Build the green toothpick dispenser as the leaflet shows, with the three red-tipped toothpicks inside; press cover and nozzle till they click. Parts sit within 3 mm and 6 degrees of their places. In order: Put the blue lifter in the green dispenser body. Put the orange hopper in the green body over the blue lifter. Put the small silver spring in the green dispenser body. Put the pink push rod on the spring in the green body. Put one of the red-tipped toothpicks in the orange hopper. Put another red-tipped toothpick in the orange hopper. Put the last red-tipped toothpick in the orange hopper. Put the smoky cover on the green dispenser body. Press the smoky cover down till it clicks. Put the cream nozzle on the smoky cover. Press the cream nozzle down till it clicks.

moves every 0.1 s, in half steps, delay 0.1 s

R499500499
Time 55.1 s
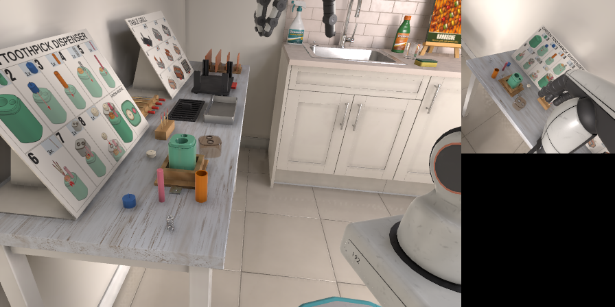C529 R539519439500600500404499472136t521485675i530648677m506649678r482650673l460647646e595463353

hold
Ri501500500m501500500r500485502l500497502
R501498499i503500500m502500500r501441491l502469509
Ri503500500m503500500r502417458l509424494
Rr503432425l510415454
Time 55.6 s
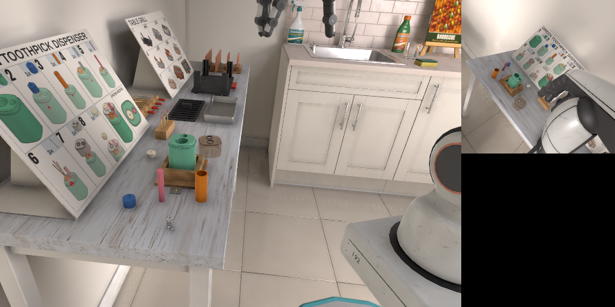C529 R539519439500600500404499472136t521485675i533648677m508649678r484572645l467586649e595464353

Rr502470436l506448436
Rl501487452
Rr501500492l500500482
Ri501498501r501500497l501501492
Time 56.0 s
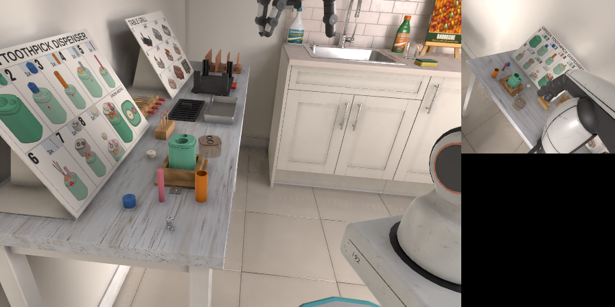C529 R539519439499600500404499472136t521484675i533648677m509649678r486557596l469554589e595463353

R489504491500496500500t500506501i501491501m500494500l501501495
R474512478500490500500t500511502i500486501m500488500
R461522466500482500500t500512501i500489500m500488500
R447528457500476500500t500512500i500490499m500488500
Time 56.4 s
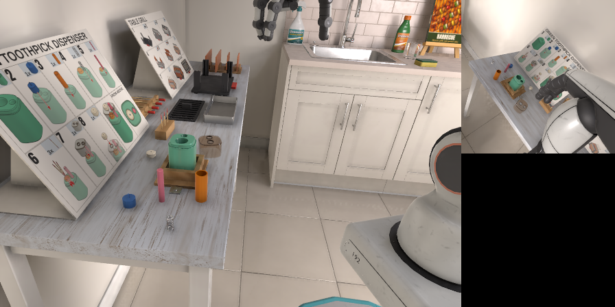C529 R532523434500600500407500463117t521497677i534633678m509637678r486557594l470555585e595463353

R440532452500474500500t500510500i500489500m500488500
R440530452500474503500t500511500i500488500m500488500
R441530451500474503500t500511500i500487500m500488500
R441532451499474501500t500510500i500488500m500488500
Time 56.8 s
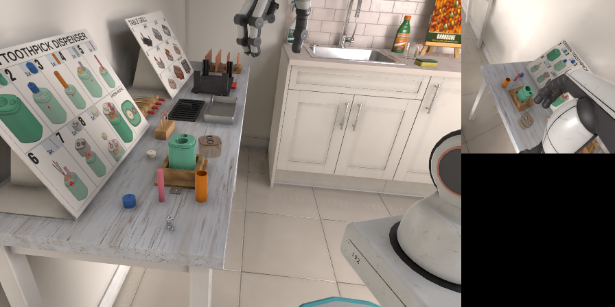C529 R521529424500600500415500447091t522509677i534619678m509623678r486557594l470555585e593464354

R440532452499476501500t500510500i500488500m500488500
R441532453497476503500t500510500i500488500m500488500
R441530451498474504500t500510500i500488500m500488500
R440532452500474503500t500510500i500495500m500488500
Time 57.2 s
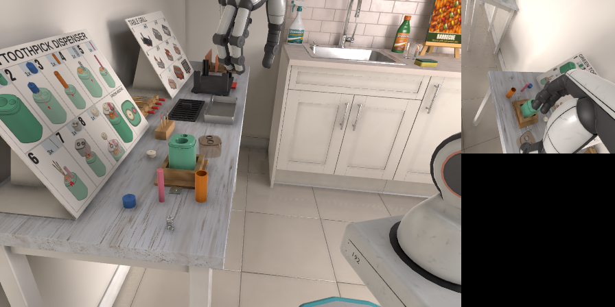C529 R508536414500600499427499432062t521521677i534603678m509607678r486557594l470555585e589464357

R440532452499474501500t500510500i500495500m500495500
R440532452499474501500t500505500i500499500m501500500
R443530452498476504500t500505499i500494499m500496499r500501499l500500499
R441530451498474504500t500502500i500499500m500497500r499500500l501500500
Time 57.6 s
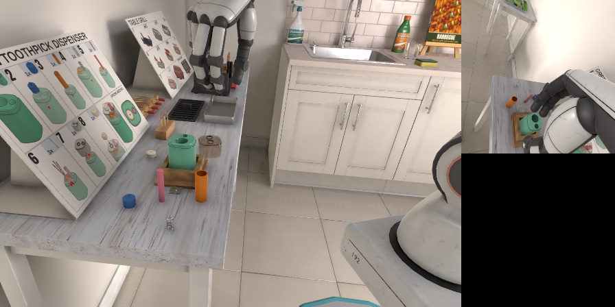C529 R495543403500600499442499419048t522531677i534599678m509601678r486557594l470555584e582466361

R443530455499474501500t500503500i500499500m500498500
R441530453499476501500t501512498i499495499m500496499r500500497l500501498
R441530453499476501500t500502500i500501500m501500500r500501500l500501500
R443530455500476503500m500501500r500500501l500500501
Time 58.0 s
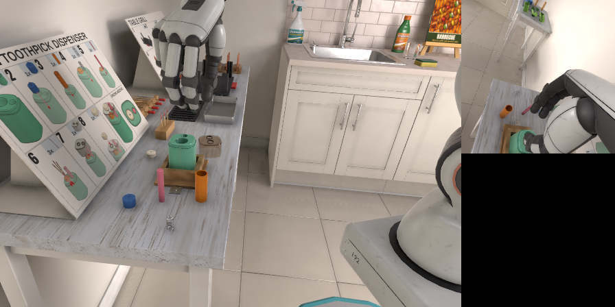C529 R480551391500600498461499408038t522537676i533596678m509597677r486557593l470556584e572469365

R441532453498474504500
R443532452497474503500
R443532452499476501500
R444534454499476501500
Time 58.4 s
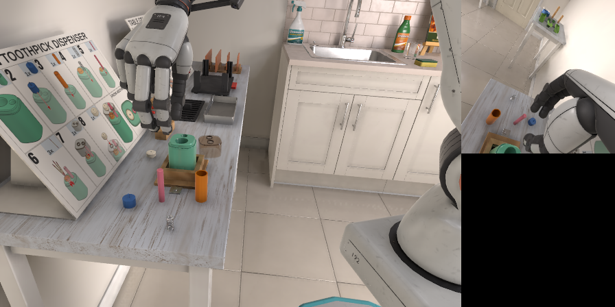C529 R469558382500600498477498403043t521534677i533599678m509599678r486557594l469555585e560474367

R445536455499476501500
R445538458499476501500
R449544459500478503500
R456552464500482503500
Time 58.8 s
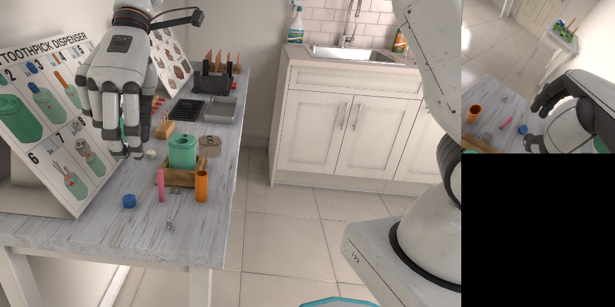C529 R457567372501600497496497400043t521534677i533599678m509599678r486557594l469555585e546483368

R471554475500488503500
R489548491499494501500
R501530499
R503512500
